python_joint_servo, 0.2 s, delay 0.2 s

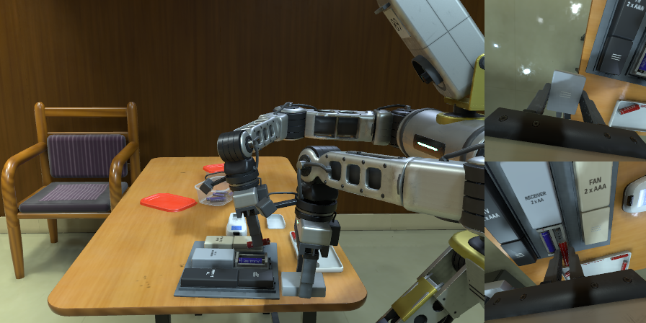R joints 93 15 -94 75 -74 92 69, 460 -36 60, -22 4 -97, -17 -98 0, 13. L joints 100 46 -100 116 90 -81 60, 409 160 63, 10 -2 -99, -17 -99 0, 53. Torso joints 229. Base. Camera 594 825 438, -11 -97 -23, -99 12 0
right.servo_j([1.617, 0.268, -1.641, 1.306, -1.299, 1.604, 1.208])
right.gripper.move(0.013)
left.servo_j([1.744, 0.811, -1.745, 2.032, 1.567, -1.422, 1.050])
left.gripper.move(0.053)
torso.move(0.229)
base.move(0.000, 0.000, 0.000)

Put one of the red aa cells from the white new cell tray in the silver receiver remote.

right.servo_j([1.570, 0.208, -1.649, 1.168, -1.284, 1.619, 1.129])
right.gripper.move(0.008)
left.gripper.move(0.043)
